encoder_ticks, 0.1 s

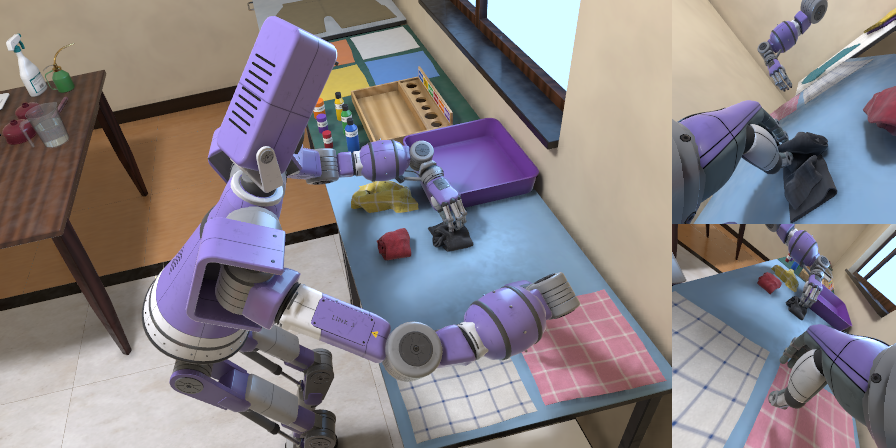R joints 93 25 -58 55 96 -83 -78, 585 -108 854, 0 0 -100, -17 99 0, 48, tips 15 15 124, 21 78 126, 4 79 125, -12 79 122. L joints 50 44 -15 69 111 -73 -88, 519 273 802, 19 -42 -89, -30 84 -46, 4, tips 15 -39 123, 22 -58 125, 4 -59 124, -13 -54 122. Torso joints 405. Base. Camera 302 -881 1876, -6 75 -66, 99 -3 -13
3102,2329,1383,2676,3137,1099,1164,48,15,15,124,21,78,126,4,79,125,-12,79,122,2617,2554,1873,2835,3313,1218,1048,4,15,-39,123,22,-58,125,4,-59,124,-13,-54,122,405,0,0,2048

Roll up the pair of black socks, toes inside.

3102,2329,1383,2675,3137,1099,1163,48,15,15,124,21,78,126,4,79,125,-12,79,122,2611,2550,1879,2828,3317,1221,1037,0,16,-45,121,21,-54,123,4,-56,123,-13,-54,122,405,0,0,2048
